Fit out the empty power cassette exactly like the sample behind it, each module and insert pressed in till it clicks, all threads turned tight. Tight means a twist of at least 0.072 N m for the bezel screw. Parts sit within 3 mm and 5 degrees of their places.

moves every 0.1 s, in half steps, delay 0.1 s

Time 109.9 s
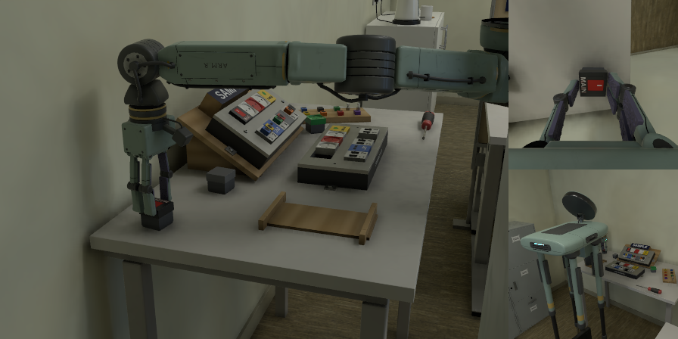C521 R451606488500600500450500413045e541547479

hold
hold
hold
R500478500
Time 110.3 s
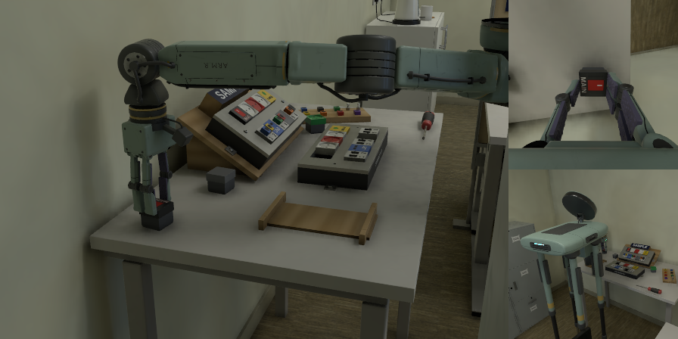C521 R451606488500600500450500413044e541546479

R502456501
R510446506500504500500
R520452515500510500500
R544460536500522500500
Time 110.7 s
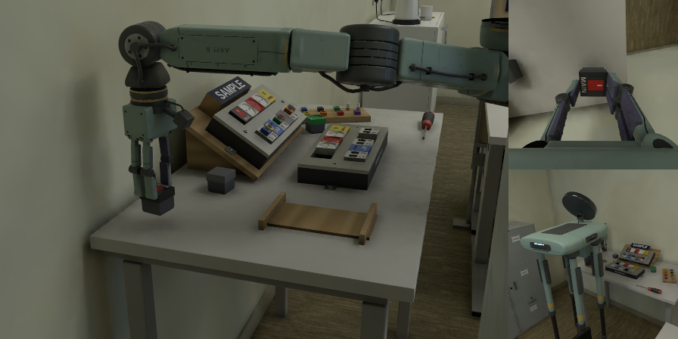C521 R453598489500600500449500414044e542543479

R570464556500534500500
R589468566499542498500e551472441
R597472572501546498500e547474451
R599478578501548498500e543476460
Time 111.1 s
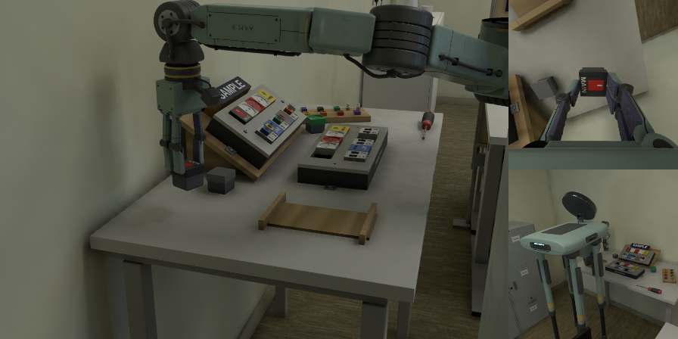C521 R468591501499600499429498430044e551535469

R599482578501548498500
R598486576501548498500
R598488576501548496500
R601490579501550496500
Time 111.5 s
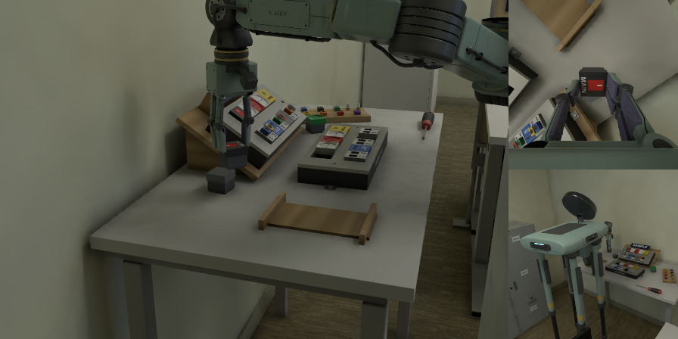C521 R489587517499600499409498459044e560530462

R599492578501548498500
R599496578501548498500
R601498577501548498500
R601502579501548498500e489504507
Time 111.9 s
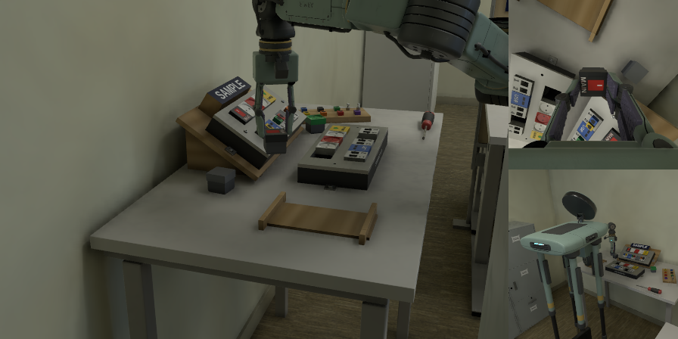C521 R510586533499600499400499493044e563527460

R596506576501546498500
R586514569501542498500
R570518554501536498500
R546520536501524498500
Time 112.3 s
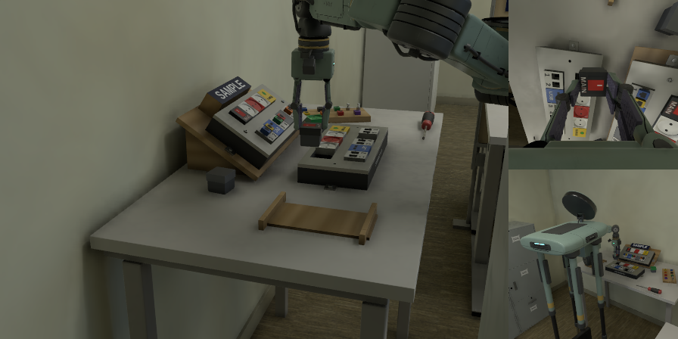C521 R529588548499600499403500524044e560527462

R529520524500514500500
R511516512500506500500
R503514505
R501510502
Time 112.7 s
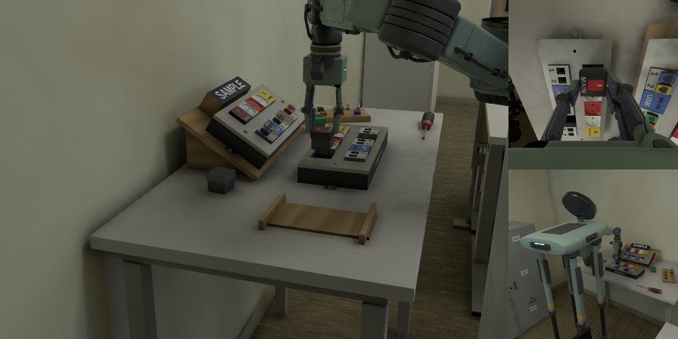C521 R534591552500600499406500533044e557528465

hold
R500502500
hold
hold
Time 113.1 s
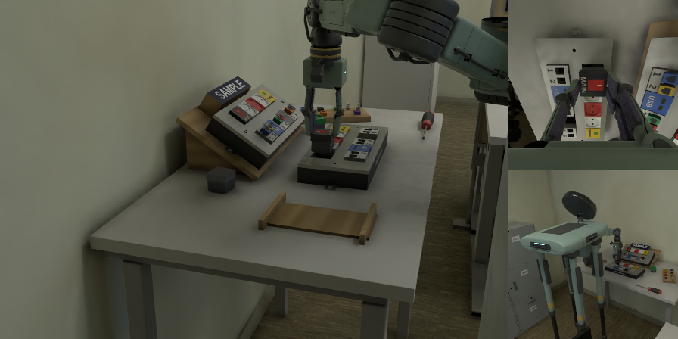C521 R534593552500600500406500533044e557529465

hold
R500510500
R502524499
R502534499
R500538500
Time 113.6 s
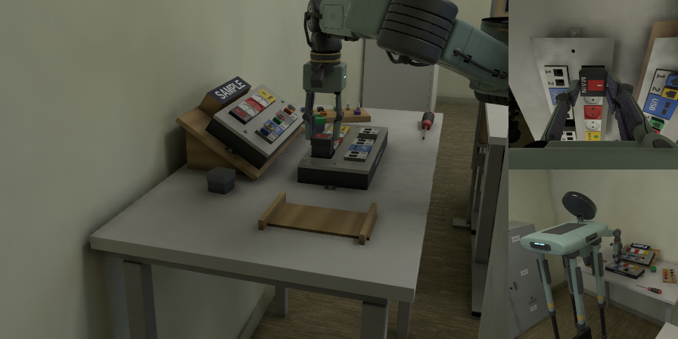C521 R534596552500600500406500533044e557530465

R500538500
R500536500e493524496
R500532500e493522498
R500526500
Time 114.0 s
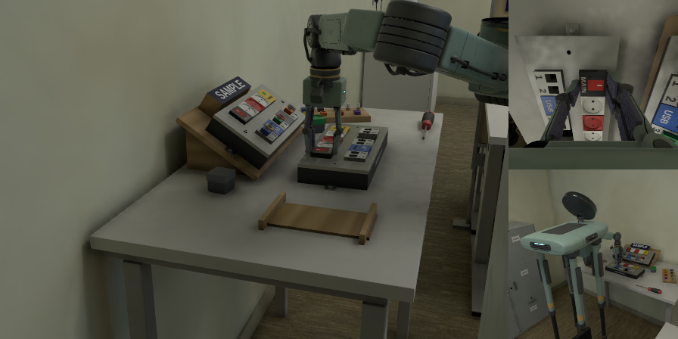C521 R534604552500600500406500533044e555534465

R500522500
hold
hold
R500508500
R500496500
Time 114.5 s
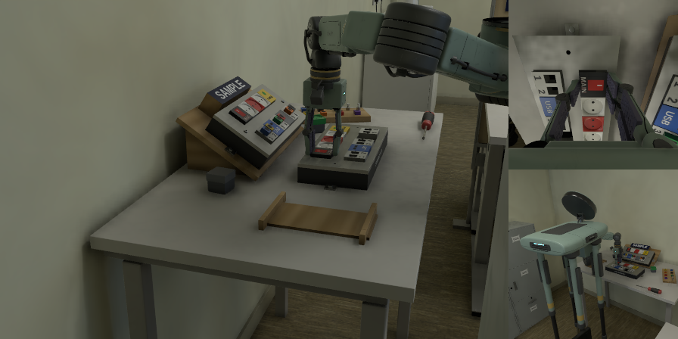C521 R534604552500600500406500533044e555534465

R500494500
hold
hold
R500496500500500500510
R500498500
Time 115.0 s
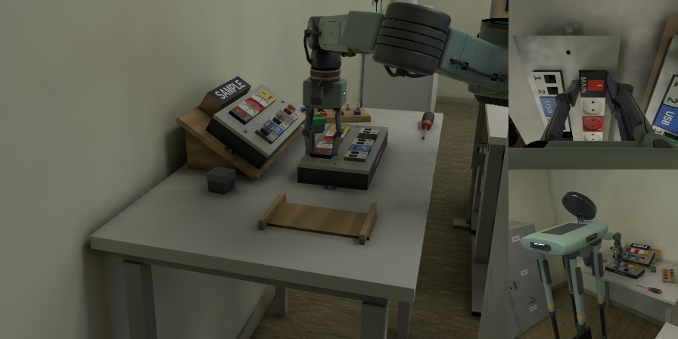C521 R534604552500600500406500533044e555534465

hold
hold
hold
hold
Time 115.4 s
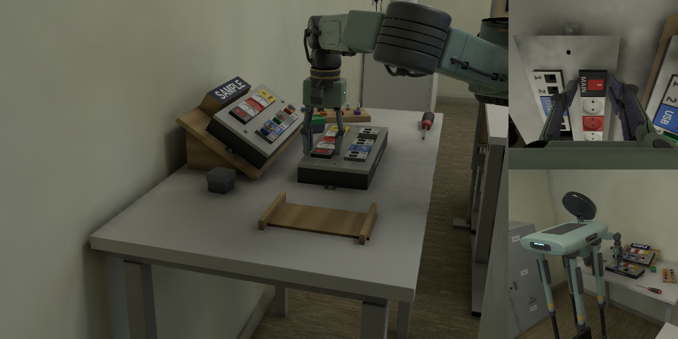C521 R534604552500600500406500533054e555534465

hold
R498486499500500500506
R490470494500502500500
R465460484
R435460473500504500500
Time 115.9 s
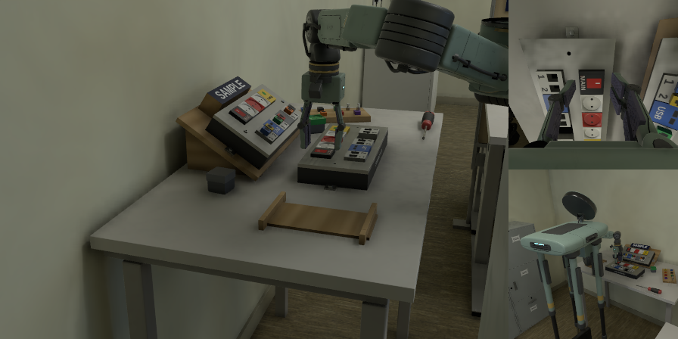C521 R533599551500600500406500534060e556533464

R410460465500506500500
R398464458500506500500
R391470454500506500500
R387478453500508500500e483514513
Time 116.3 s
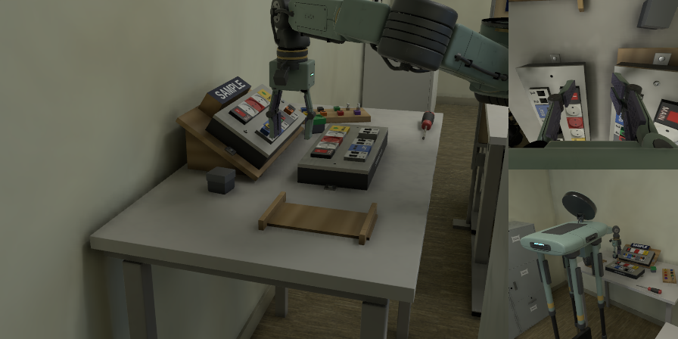C521 R513591544500600500407500537060e557532464

R387488455499508502500e476518519
R387498455499506502500
R393516455499506502500
R410534463499506502500
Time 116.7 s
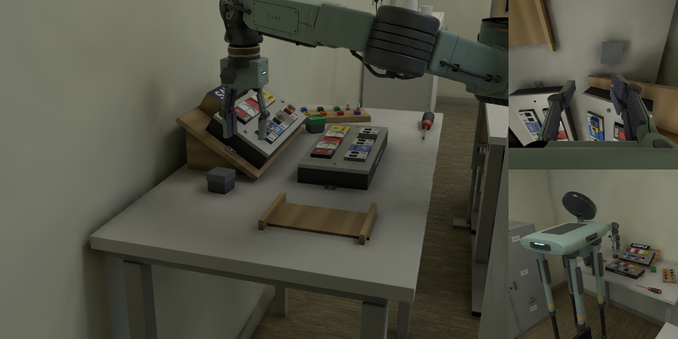C521 R490589534501600501409501542060e552535467

R440544476499504502500
R472542489
R491532496
R496518499
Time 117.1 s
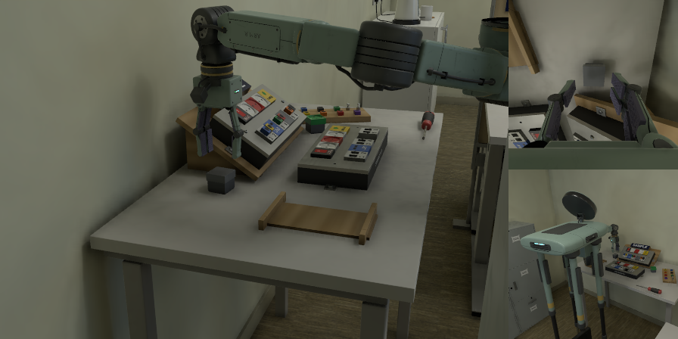C521 R479597529501600500410501544060e548541471

hold
R500502500
hold
hold
R502520501500502500500
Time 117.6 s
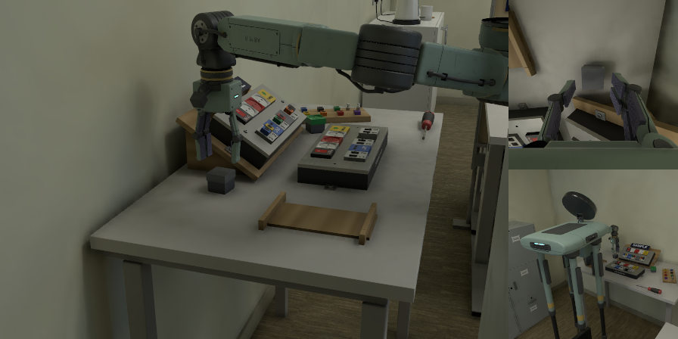C521 R479599529500600500410500544060e548542471

R502536501
R501538502
R500528500500498500473
R500516500500500500500
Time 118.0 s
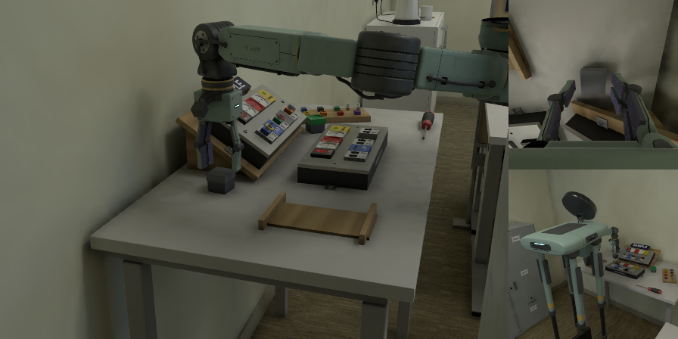C521 R479604529500600500411500545060e547544470

hold
hold
hold
hold
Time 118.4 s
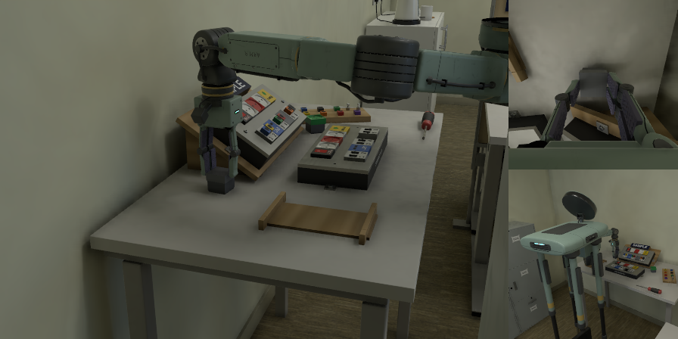C521 R479607529500600500411500545045e547545470

hold
hold
R500474500
R502448499500502500500
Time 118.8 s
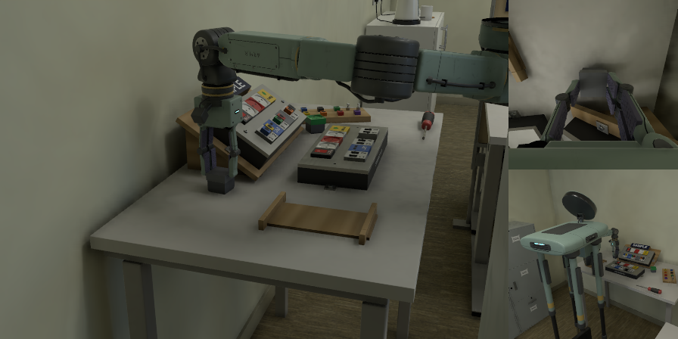C521 R479606529500600500411500545044e547545470

R507422502500508500500
R517412510500516500500
R539406525500540500500
R566408539500568500500
